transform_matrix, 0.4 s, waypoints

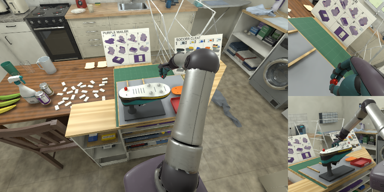R 679 -237 116, -1 2 -100, 100 7 0, 10, tips 16 34 124, 24 59 125, 6 60 125, -10 43 55, -22 42 51. Base. Camera 17 128 753, 62 -20 -76, -31 -95 0
matrix: -0.071 0.997 -0.006 0.679 0.997 0.071 0.016 -0.237 0.016 -0.005 -1.000 0.116; gripper: 0.010; thumb: 0.016 0.034 0.124; index: 0.024 0.059 0.125; middle: 0.006 0.060 0.125; ring: -0.010 0.043 0.055; little: -0.022 0.042 0.051
base: 0.000 0.000 0.000

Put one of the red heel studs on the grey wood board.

matrix: 0.050 0.999 0.001 0.678 0.999 -0.050 0.005 -0.235 0.005 0.001 -1.000 0.031; gripper: 0.000; thumb: 0.017 0.047 0.120; index: 0.023 0.055 0.124; middle: 0.006 0.053 0.123; ring: -0.010 0.043 0.056; little: -0.021 0.041 0.051
